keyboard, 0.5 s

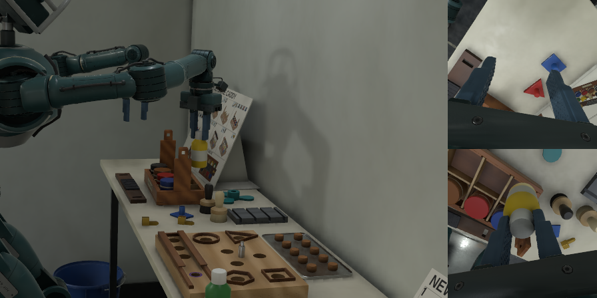R -49 379 1968, 1 100 2, 86 0 -51, 26. L -274 399 2330, -1 100 0, 71 1 70, 61. Base. Camera 574, 1 21 98, 100 -5 0

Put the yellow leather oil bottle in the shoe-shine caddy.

R> a36 f25 w46 e1 x26
